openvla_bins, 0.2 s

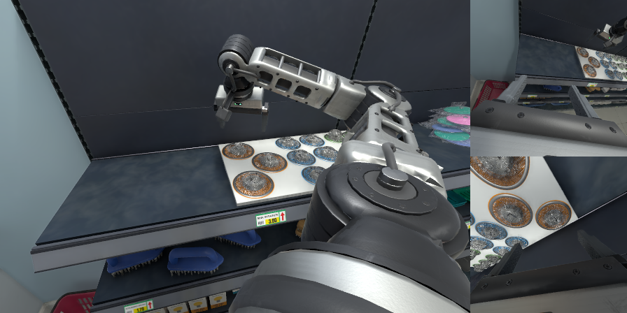R 22 -92 562, 10 50 86, -98 -11 17, 110. L -280 56 147, 7 3 100, 99 -10 -7, 83. Base. Head -58 33. Camera 1373, 0 -84 -54

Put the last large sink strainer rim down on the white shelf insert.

128 128 126 128 128 128 255 128 128 128 128 128 128 193 128 128 128 128 128
